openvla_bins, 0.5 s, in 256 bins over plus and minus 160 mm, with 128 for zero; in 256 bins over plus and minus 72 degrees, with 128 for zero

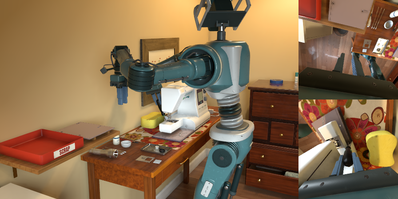R 63 21 1957, 35 92 19, -75 15 65, 25. L -116 8 1324, 1 98 21, 50 -19 84, 23. Base. Camera 1382, -2 -98 -21

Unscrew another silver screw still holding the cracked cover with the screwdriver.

129 132 129 150 187 141 1 128 128 128 128 128 128 54 128 128 128
